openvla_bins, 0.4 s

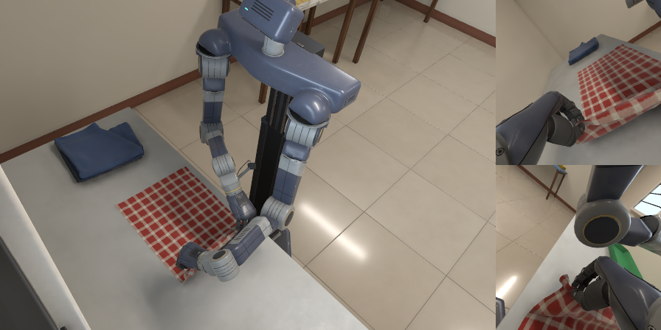R -8 207 1404, -4 72 69, 62 56 -55, 0, tips 15 42 123, 21 55 125, 5 53 124, -13 49 122, -28 52 109. L -177 314 1285, -17 56 81, 76 60 -25, 0, tips 15 -43 122, 21 -56 125, 4 -55 124, -13 -52 122, -28 -55 109. Base. Camera 1293, 10 -67 -74

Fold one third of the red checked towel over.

107 98 130 113 136 120 0 128 128 128 128 128 128 128 128 128 128 128 128 128 128 128 107 97 130 125 131 125 0 128 128 128 128 128 128 128 128 128 128 128 128 128 128 128 128 128 128
